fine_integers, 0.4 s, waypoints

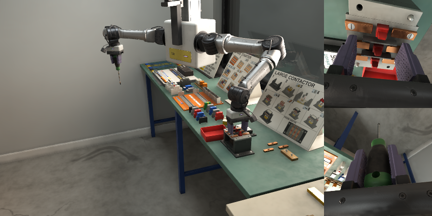R 419 -241 314, 0 0 -100, 48 -87 0, 31. L 304 631 102, 0 0 -100, 92 -40 0, 60. Base. Camera 1296 1376 763, -55 -73 -40, -78 62 -7
41878,-24082,31423,30391,7863,39,3145,30434,63137,10233,-26228,-17264,-24,6036,0,0,0

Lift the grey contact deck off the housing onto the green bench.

41884,-24079,31477,30392,7863,39,0,30466,63126,9917,-26244,-17275,-33,2035,-2,-3,1
